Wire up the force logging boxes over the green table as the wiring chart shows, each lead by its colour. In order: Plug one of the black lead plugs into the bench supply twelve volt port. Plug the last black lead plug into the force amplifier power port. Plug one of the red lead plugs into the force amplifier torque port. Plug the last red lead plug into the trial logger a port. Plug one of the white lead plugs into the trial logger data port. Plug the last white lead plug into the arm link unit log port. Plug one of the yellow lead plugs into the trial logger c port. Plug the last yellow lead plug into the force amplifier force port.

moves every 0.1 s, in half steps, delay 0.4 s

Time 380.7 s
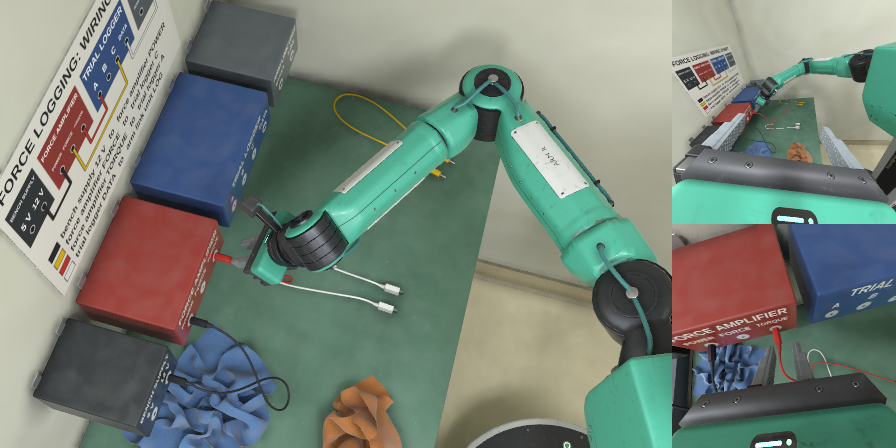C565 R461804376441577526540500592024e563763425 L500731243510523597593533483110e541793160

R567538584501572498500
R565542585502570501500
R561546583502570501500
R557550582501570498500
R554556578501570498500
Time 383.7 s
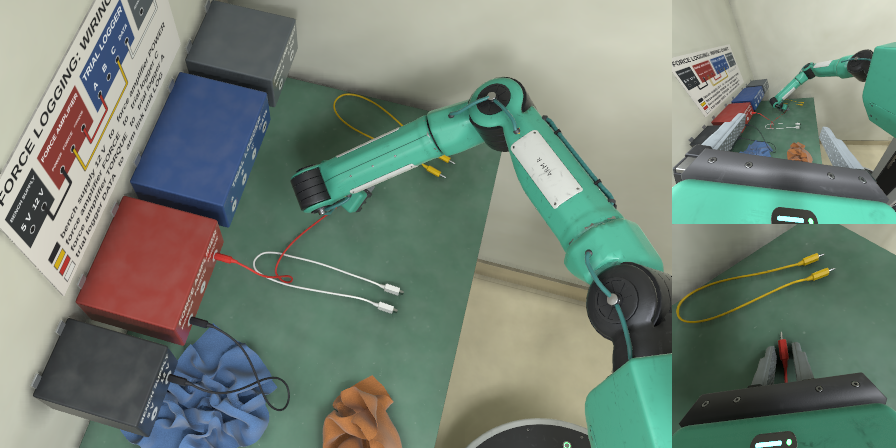C565 R515862440547575546570500429024e570774426 L500731243510523597593533483110e541793160

hold
hold
hold
hold
R501464498502492501500
R500428494502482501500
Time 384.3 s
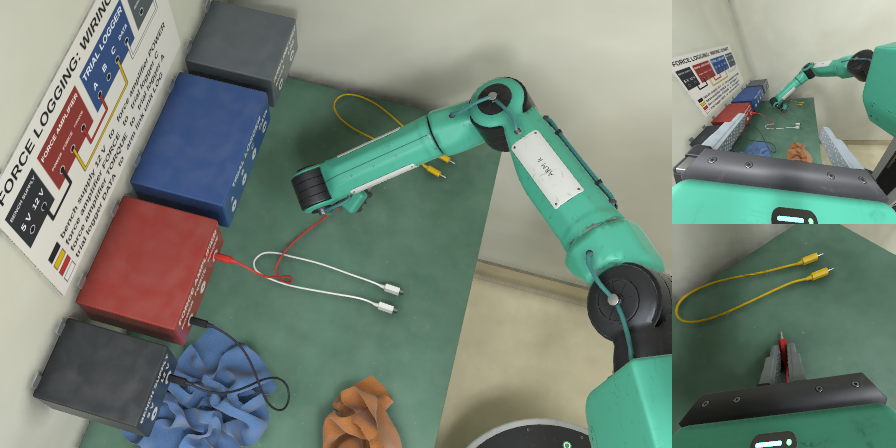C565 R515862440547576546570500429011e570774426 L500731243510523597593533483110e541793160

R498404480502462501500
R495406465500444500500
R487412452500434500500
R479422446500432500500
R470432442503432499500
R466440441502432501500
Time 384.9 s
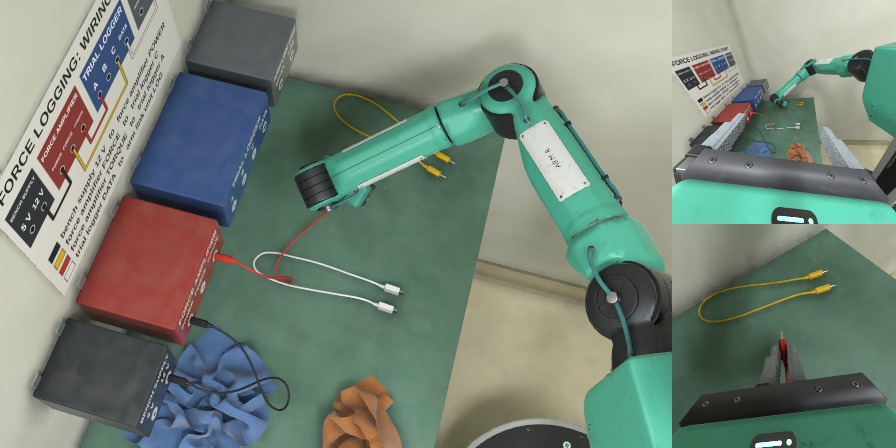C565 R514850438539576552580500439011e575767429 L500731243510523597593533483110e541793160

R462446439500432500500
R462448439500432500500
R459452442500432500500
R456456443500432500500
R451458445502432501500
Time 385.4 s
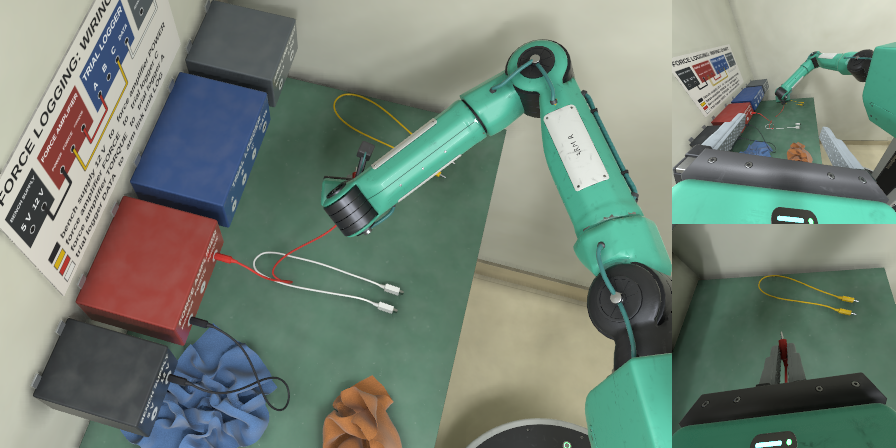C565 R508831424502575566600500497010e583757432 L500732243510523597593533483110e541793160

R448460446501432503500
R444464451499432502500
R441466454500432500500
R435468458500432500500
R430472465500436500500
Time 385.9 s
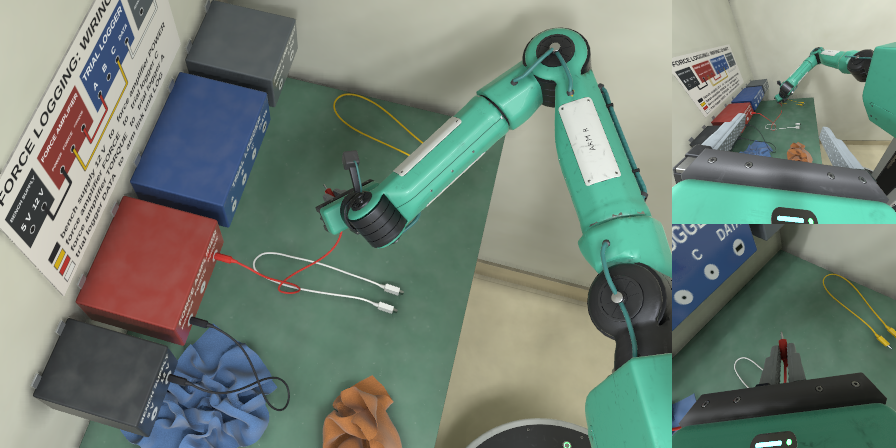C565 R496819410464575555583499555010e588752433 L500731243510523597593533483110e541793160

R428478475499456502500
R431484483499480502500
R457492489
hold
R503496499
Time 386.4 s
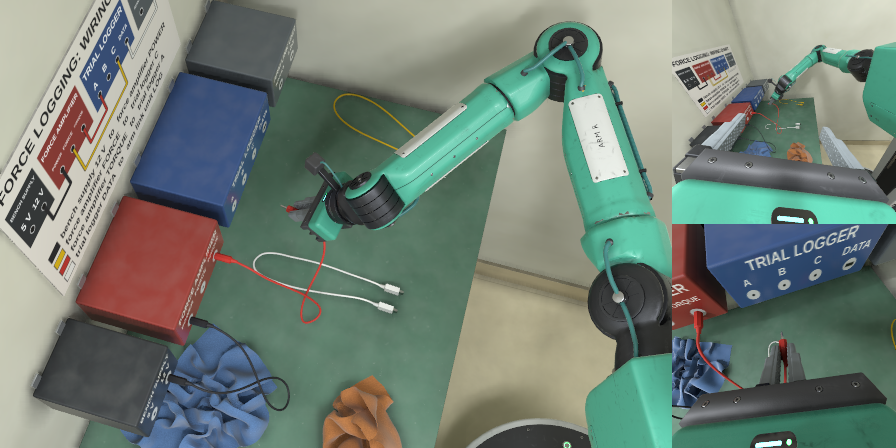C565 R478811398438575522532499595010e588750433 L500731243510523597593533483110e541793160

hold
hold
hold
hold
R501498498
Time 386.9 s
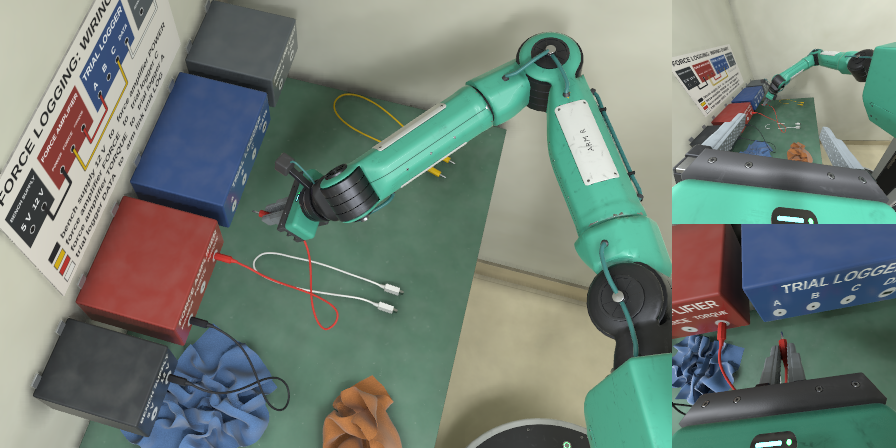C565 R470810396437575519528500596010e584754432 L500732243510523597593533483110e541793160

hold
hold
hold
hold
hold
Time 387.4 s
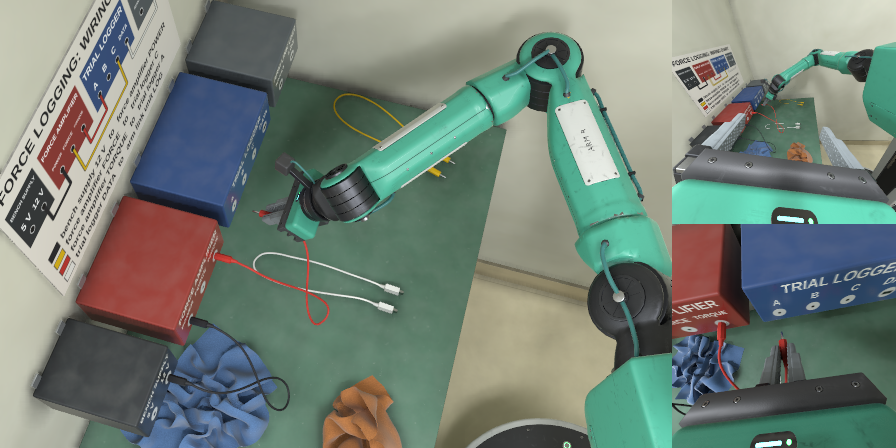C565 R470810396437575519528500596010e584754432 L500732243510523597593533483110e541793160

hold
hold
hold
hold
R490496504
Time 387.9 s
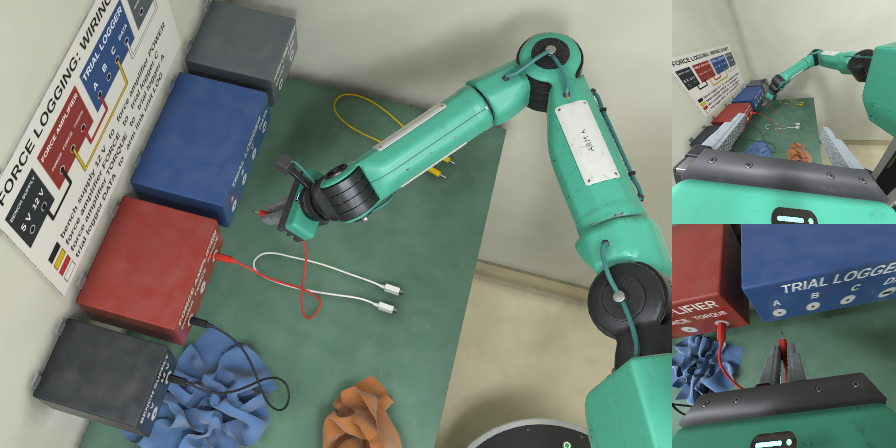C565 R469810396437575519528500596010e584754432 L500731243510523597593533483110e541793160

R477496508
R470498509
R470498509500498500500
R477496508
R485494505
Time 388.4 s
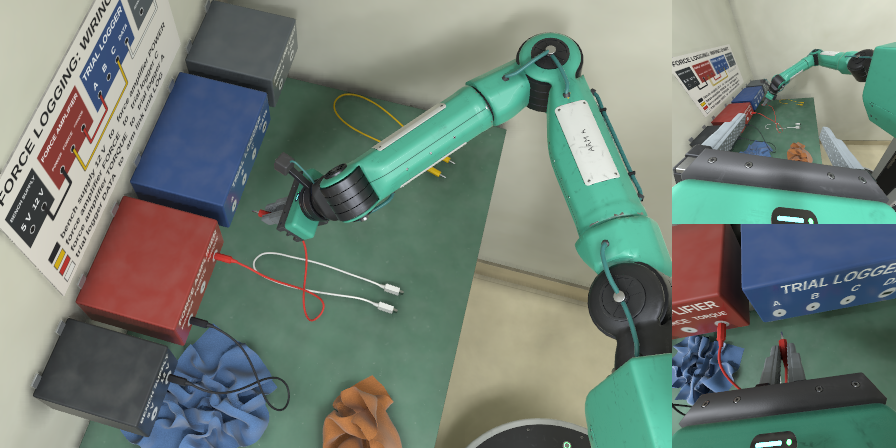C565 R469810397437575519528500596010e584754432 L500731243510523597593533483110e541793160

R488494502
R488496502
hold
hold
R500496500
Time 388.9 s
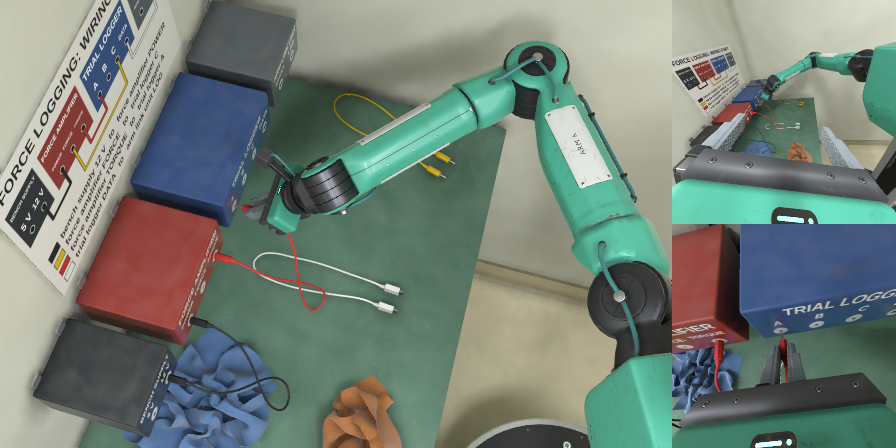C565 R461810399437575518527500596010e579758431 L500731243510523597593533483110e541793160

hold
hold
R488496504e486504497
R478498506e479508494
R481498505e481506494
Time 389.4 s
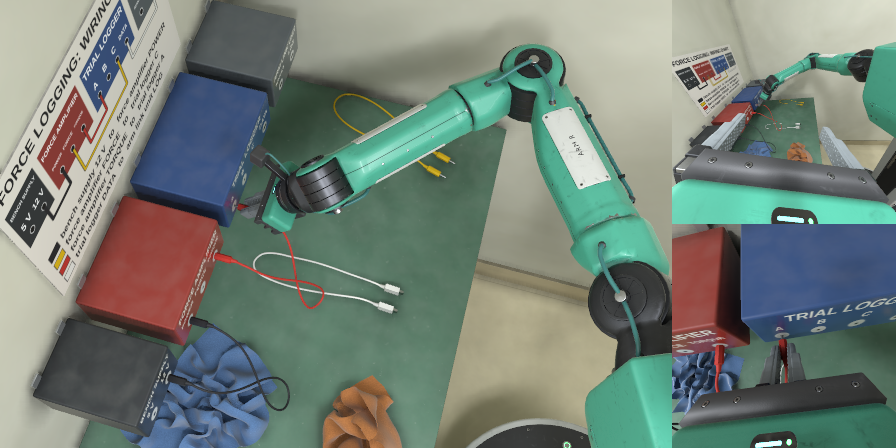C565 R460810399437576518527500596010e578759431 L500731243510523597593533483110e541793160

R488498504
hold
hold
R500498500
R507498499
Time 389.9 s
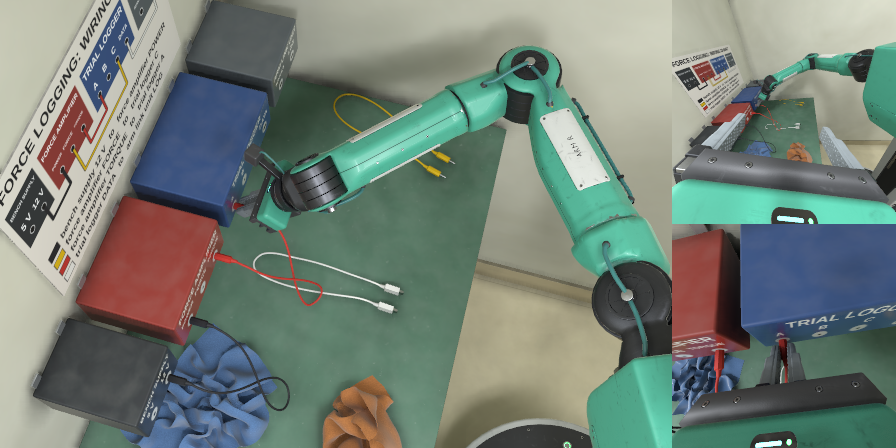C565 R458810400438576518527500596010e576759430 L501731243510523597593533483110e541793160

hold
hold
hold
hold
R506498496500500500514
hold
